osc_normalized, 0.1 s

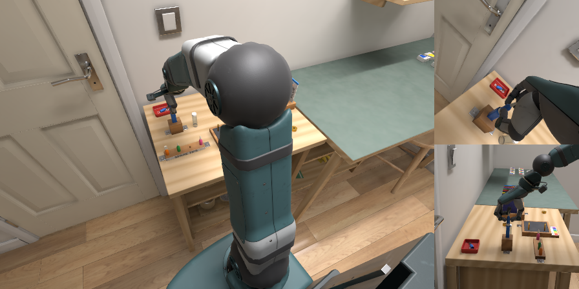R 608 -46 927, 0 0 -100, 99 -11 0, 5, tips 20 33 106, 18 60 109, 6 45 69. Camera 7 132 1424, 56 -35 -75, -53 -85 0

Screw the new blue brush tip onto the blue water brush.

[0.000, 0.000, 0.000, 0.000, 0.000, 0.000, 0.86, -0.024, 0.008, 0.004, 0.030, -0.003, 0.006, 0.000, 0.000, 0.000]
